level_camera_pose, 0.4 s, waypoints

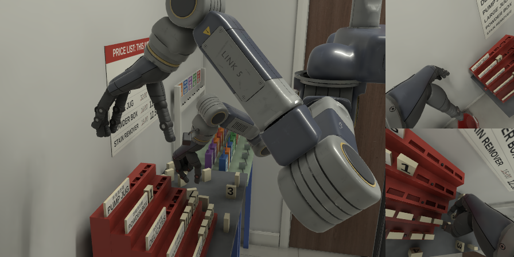R -5 471 1022, 22 97 4, -83 17 53, 10, tips 15 29 124, 15 65 126, 7 43 73, -10 40 65, -21 38 58. L -93 199 628, 0 100 0, 92 0 -39, 96, tips 15 12 123, 21 -106 124, 4 -106 125, -13 -107 122, -28 -104 102. Base. Camera 610, 0 30 96, 100 0 0
R499618506522597504417517553010t500500500i500500500m500500500r500500500l500500500 L477550407500600500592500461096t500500500i500500500m500500500r500500500l500500500 B500500500

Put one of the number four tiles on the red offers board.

R499619530509599491459512590010t499501500m500500501r500500501l500500501
